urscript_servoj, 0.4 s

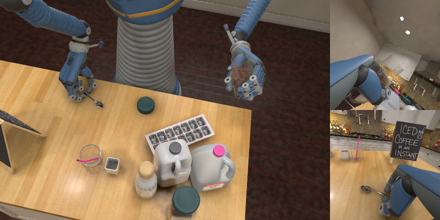R joints 100 56 -2 134 -1 81 24, 346 -550 2, 36 11 -92, 28 -96 0, 4, tips 30 53 176, 32 97 178, 10 70 119, -18 64 107. L joints 74 26 68 87 -56 49 23, 818 -78 281, 40 -90 -16, -86 -31 -41, 20, tips 27 -49 196, 37 -101 197, 8 -89 198, -22 -100 193. Torso joints 532. Camera 1205 -733 1246, -40 32 -86, 55 83 5
servoj([1.7400, 0.9688, -0.0285, 2.3405, -0.0179, 1.4063, 0.4267]) # right
rq_move(248) # right
set_thumb([0.030, 0.053, 0.176]) # right
set_index([0.032, 0.097, 0.178]) # right
set_middle([0.010, 0.070, 0.119]) # right
set_ring([-0.018, 0.064, 0.107]) # right
servoj([1.2931, 0.4492, 1.1828, 1.5097, -0.9774, 0.8610, 0.4080]) # left
rq_move(222) # left
set_thumb([0.027, -0.049, 0.196]) # left
set_index([0.037, -0.101, 0.197]) # left
set_middle([0.008, -0.089, 0.198]) # left
set_ring([-0.022, -0.100, 0.193]) # left
set_torso([0.532])

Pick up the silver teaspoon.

servoj([1.7316, 0.9682, -0.0225, 2.3337, -0.0176, 1.4031, 0.4283]) # right
rq_move(255) # right
set_thumb([0.029, 0.057, 0.176]) # right
set_index([0.032, 0.091, 0.179]) # right
set_middle([0.010, 0.070, 0.120]) # right
set_ring([-0.018, 0.065, 0.107]) # right
servoj([1.3000, 0.4515, 1.1807, 1.5163, -0.9646, 0.8544, 0.3945]) # left
rq_move(247) # left
set_thumb([0.030, -0.073, 0.189]) # left
set_index([0.037, -0.089, 0.195]) # left
set_middle([0.008, -0.083, 0.196]) # left
set_ring([-0.021, -0.098, 0.192]) # left
